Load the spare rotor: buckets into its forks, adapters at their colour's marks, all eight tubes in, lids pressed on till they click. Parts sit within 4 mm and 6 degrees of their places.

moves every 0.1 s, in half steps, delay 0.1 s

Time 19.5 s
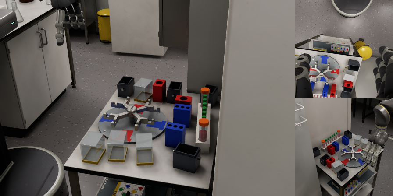C529 R417618599500600500515500599152t500408676i530590678m500590678r470590678e336496621

hold
B503500496
B512500486
B524499473
R505502496 B536499461
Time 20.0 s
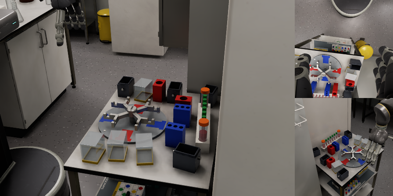C529 R420617594500600500519500598152t500408676i530590678m500590678r470590678e341496619

B546498451
B553497441
R500502497 B558497435
B561496433
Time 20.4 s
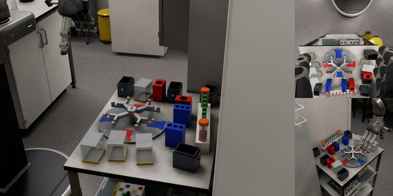C529 R431617571500600500534500594152t500408676i530590678m500590678r470590678e354496610

B563496431
B561496434
B557497438
B551497444
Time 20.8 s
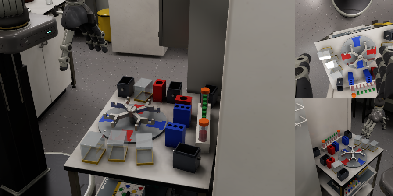C529 R441618533500600500555500584152t500408676i530590678m500590678r470590678e377496587

B543498453
B532498465
R500498503 B521499477
B510499490
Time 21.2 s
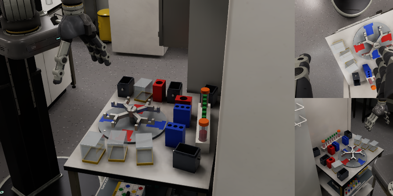C529 R443618515500600500564500577152t500408676i530590678m500590678r470590678e384496576

R499498504
hold
hold
hold
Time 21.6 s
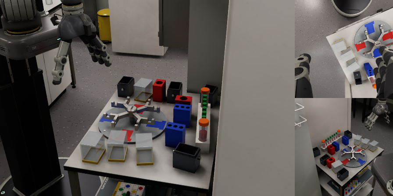C529 R443617514500600500564500577152t500408676i530590678m500590678r470590678e386496574

hold
hold
R522512494t500502500i500498500m500498500r500498500 B500500500
R549528484498498499500t500511500i500489500m500489500r500489500
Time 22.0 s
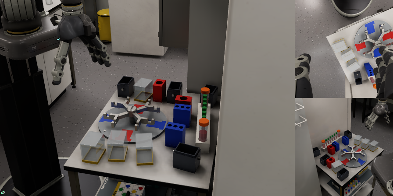C529 R443618514500600500564500576152t500408676i530590678m500590678r470590678e385496574

R573544475498496499500t500512500i500488500m500488500r500488500
R589554471498494496500t500510499i500489499m500489499r500489499
R593556469496492495500t500508499i500490499m500490499r500490499
R594556470496490495500t500507500i500489500m500489500r500489500
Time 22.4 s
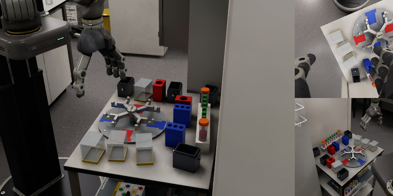C529 R460628508501600499562500579133t500420676i530576678m500576678r470576678e394502561

R594556470496490495500t500506500i500488500m500488500r500488500
R595558468495490494500t500507500i500488500m500488500r500488500
R595558468495490494500t500508499i500488500m500488500r500488500
R593558469495490494500t500508499i500488500m500488500r500488500
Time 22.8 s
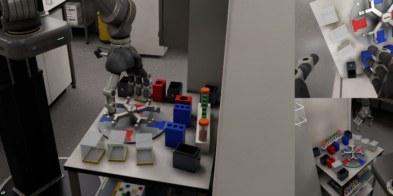C529 R482641501504600497556500583111t500428676i530562678m500562678r470562678e408514548

R593558469496490492500t500509499i500488500m500488500r500488500
R594558470496490492500t500509500i500495500m500495500r500495500
R594558470495490494500t500510500i500496500m500496500r500496500
R593558469495490494500t500511500i500498500m500498500r500498500
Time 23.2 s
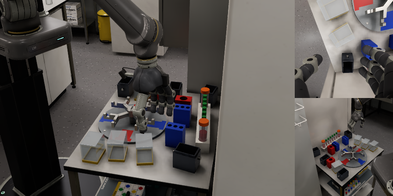C529 R503654495508600496549500587090t500437676i530551678m500551678r470551678e422531539

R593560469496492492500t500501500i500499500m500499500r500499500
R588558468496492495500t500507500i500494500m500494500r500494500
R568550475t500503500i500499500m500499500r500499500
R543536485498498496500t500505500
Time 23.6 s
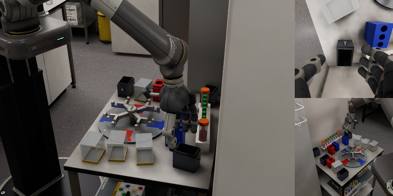C529 R522667488511599495544500590080t500444676i530547678m500547678r470547678e436553535

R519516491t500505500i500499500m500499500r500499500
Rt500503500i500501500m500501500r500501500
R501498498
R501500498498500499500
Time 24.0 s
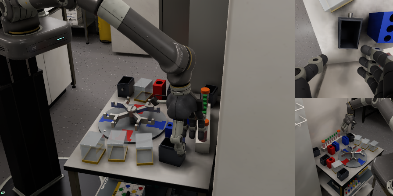C529 R526671487512599495543500590075t500449676i530547678m500547678r470547678e440561535

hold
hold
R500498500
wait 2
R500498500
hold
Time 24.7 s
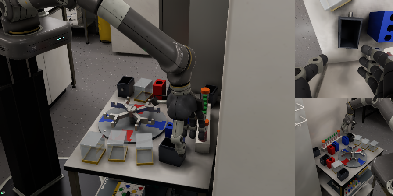C529 R526671487513599494543500590076t500449676i530548678m500548678r470548678e440560535

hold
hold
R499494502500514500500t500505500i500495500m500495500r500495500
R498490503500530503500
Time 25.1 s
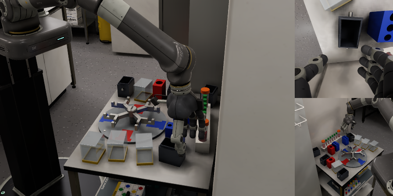C529 R526670487512599494545500589076t500449676i530548678m500548678r470548678e440560535

R495488506500546503500t500505500i500495500m500495500r500495500
R495492506500558503500t500501500i500499500m500499500r500499500
R494492505500562503500t500507500i500497500m500497500r500497500
R492494507500562503500t500503500i500498500m500498500r500498500
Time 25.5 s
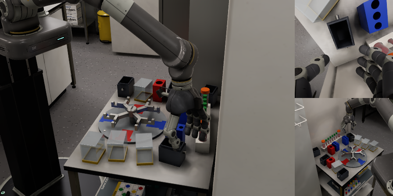C529 R525668488508599490575501566067t500453676i530543678m500543678r470543678e442558539

R492496507502562504500t500506500i500496500m500496500r500496500
R492498507502562504500t500501500i500499500m500499500r500499500
R494500505503562502500t500499500
R494500505503562502500i500501500m500501500r500501500
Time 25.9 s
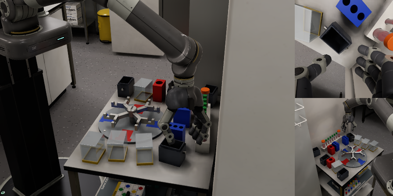C529 R523668489500600490598502518060t500457676i530541678m500541678r470541678e447559545

R494498505502562501500t500499500
R494500505502560501500
R492500504504562501500
R492500504504562501500
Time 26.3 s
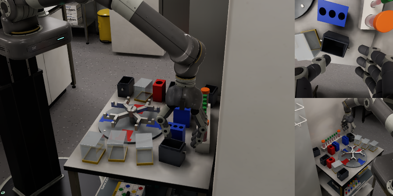C529 R522668491495600494595503470062t500456676i530541678m500541678r470541678e449562547

R494500505503562500500
R494500505503562500500
R492500504503560500500
R492502504503560500500
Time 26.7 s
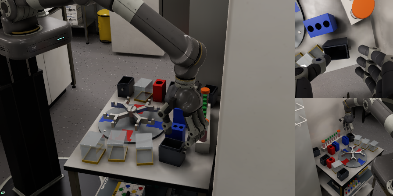C529 R520667492493600498574504433062t500456676i530541678m500541678r470541678e450563547

R492504504503562500500
R492502504504562498500
R491502506502562497500
R489502504501562498500
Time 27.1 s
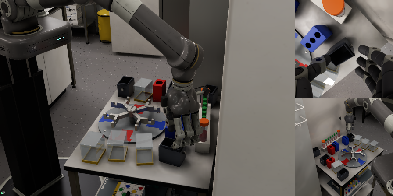C529 R519668493495600504535505406062t500456676i530541678m500541678r470541678e450563547

R491504506502562497500
R492504504502562497500
R491506506501562498500
R492506507500558497500
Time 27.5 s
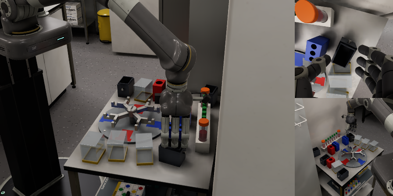C529 R517669494499600507487507401062t500456676i530541678m500541678r470541678e449559548

R494508505500546497500
R493508502500532497500
R497506500500516500500
hold
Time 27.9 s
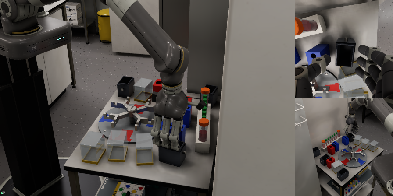C529 R515671495503600506457507410062t500456676i530541678m500541678r470541678e449556550

hold
hold
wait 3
R497502500
hold
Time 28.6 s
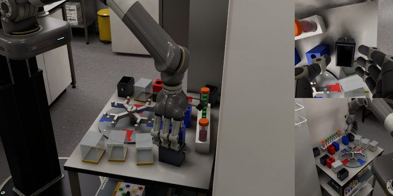C529 R516671495502600506457507410062t500456676i530541678m500541678r470541678e450556550

R500500500
hold
hold
R498510499
R498522499
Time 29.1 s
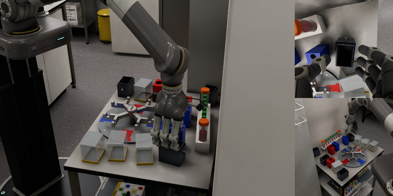C529 R515671495502600506457507410062t500456676i530541678m500541678r470541678e450556550

R500534500
R500538500
R500530500500500497500
R500518500
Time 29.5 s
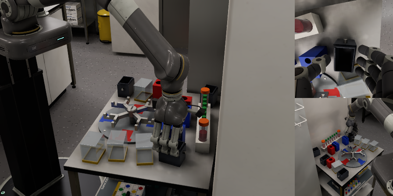C529 R515678495502600506457507410062t500456676i530541678m500541678r470541678e451561549

R498508499
hold
R500500500
hold
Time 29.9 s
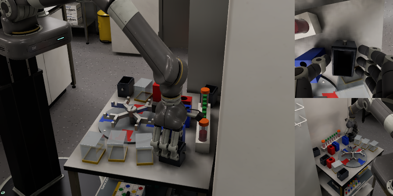C529 R515681495503600506457507410062t500456676i530541678m500541678r470541678e451562548

Rt500504500i500496500m500496500r500496500
R500500500t500512500i500488500m500488500r500488500
R500502500t500512500i500488500m500488500r500488500
Rt500504500i500498500m500498500r500498500
Rt500514496i500496498m500496498r500496498
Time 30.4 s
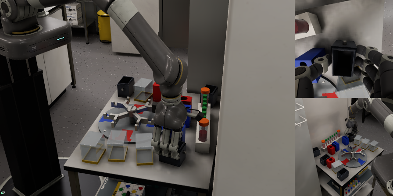C529 R515680495504600506457507410050t500461677i530535679m500535679r470535679e451561548

Rt500525492i500490497m500490497r500490497
Rt500529490i500486496m500486496r500486496
hold
R498494499t500529490i500483496m500483496r500483496
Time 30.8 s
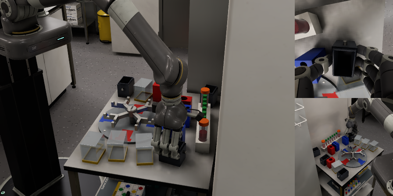C529 R515681495503600506457507410048t500464675i530535678m500535678r470535678e451562549

R500478500
R498438503500498500500
R492400507500496500500
R484384515500494500500
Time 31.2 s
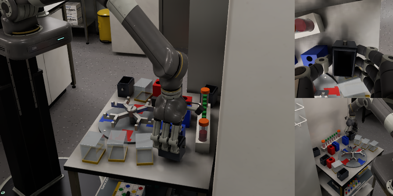C529 R515672495503600506458507410048t500464675i530535678m500535678r470535678e450557550

R473390527500492500500
R454408543502490501500
R436430557502490501500
R424462566502490501500
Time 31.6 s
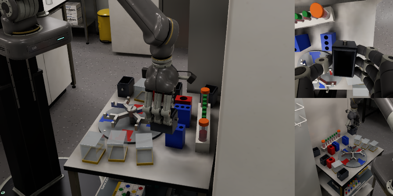C529 R507651502503600506464507407048t500464675i530535678m500535678r470535678e443537556

R419490572502490501500
R420516575502490501500
R419532572500492503500
R423546567500492503500
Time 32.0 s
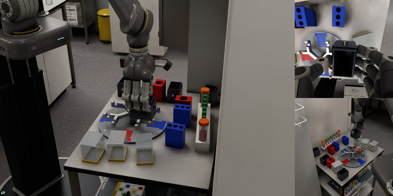C529 R489651518503600506471507405048t500464675i530535678m500535678r470535678e432520565

R429552562502492501500
R447548545
R467534528e496500492
R485518514
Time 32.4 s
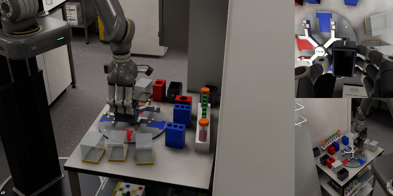C529 R475662530502600507474507404048t500464675i530535678m500535678r470535678e428516567

hold
R500498500500498500500
hold
hold
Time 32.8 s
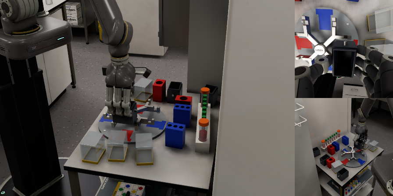C529 R474663531502600507475507403048t500464675i530535678m500535678r470535678e428516567

R502506501499500502500
R502518504497500500500
R500532503
R499542502
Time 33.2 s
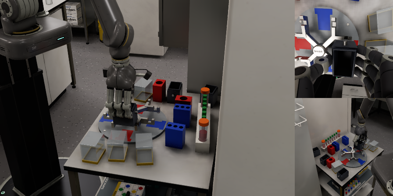C529 R475666531502600506475506403048t500464675i530535678m500535678r470535678e430517567

R498546499
R500544500
R500532500
R500518500
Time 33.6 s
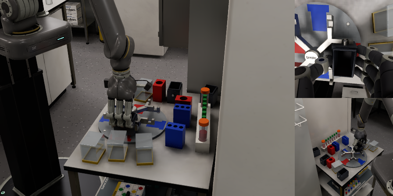C529 R475677531502600506475506403048t500464675i530535678m500535678r470535678e434523563

R497506500
hold
R500498500
hold
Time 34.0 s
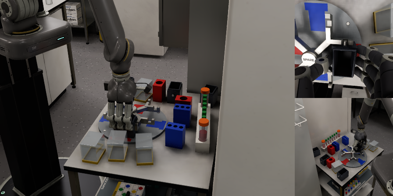C529 R475678531502600506475506403048t500464675i530535678m500535678r470535678e435525562

R500500500t500522493i500488497m500488497r500488497
Rt500507498i500496499m500496499r500496499
R497502500t500499500i500501500m500501500r500501500
R499500502t500498500i500502500m500502500r500502500
R499498502t500497500i500503500m500503500r500503500
R500496500t500496500i500504500m500504500r500504500
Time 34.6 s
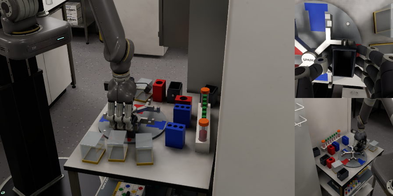C529 R475678531502600505475506403052t500461675i530537678m500537678r470537678e435525562

R500488500t500487500i500512500m500512500r500512500
R499470502t500485500i500514500m500514500r500514500
R498456509
R497456548t500493500
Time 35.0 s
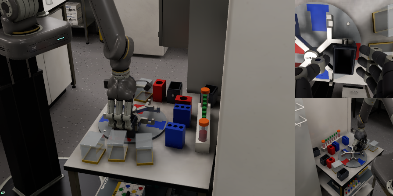C529 R474674532502600505475506403076t500450676i530549678m500549678r470549678e433520565

R496462586499500502500
R495476608
R495488615496502502500
R493496614
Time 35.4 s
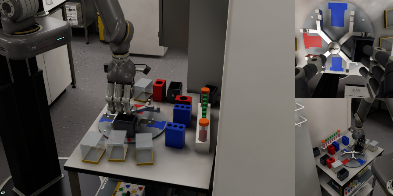C529 R474667548502600505475505403083t500446676i530552678m500552678r470552678e430514575

R493500614499502502500
R493502614496502502500
R494504612
R496508614499500502500
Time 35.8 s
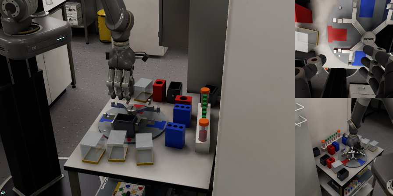C529 R472667573501600501473502404083t500446676i530552678m500552678r470552678e430510592

R494510612499502502500
R493512611497502500500
R494514610497500500500
R494516585
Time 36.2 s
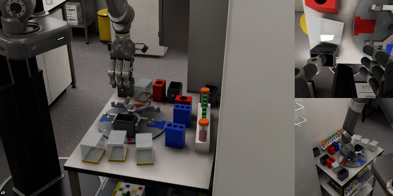C529 R471669599500600499472499404083t500446676i530552678m500552678r470552678e430510609

R498516553
R499510524
hold
hold
